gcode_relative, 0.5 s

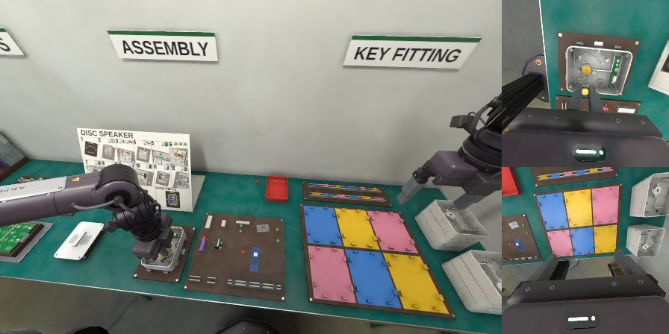R 413 -356 305, 0 0 -100, 0 -100 0, 110. L 330 286 73, 0 0 -100, 100 2 0, 12. Base. Camera 135 9 649, 70 8 -71, 11 -99 0

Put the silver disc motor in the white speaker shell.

T2 G91 G1 X0.8 Y-0.3 Z-27.0 A0.0 B0.0 C0.0 S8.0
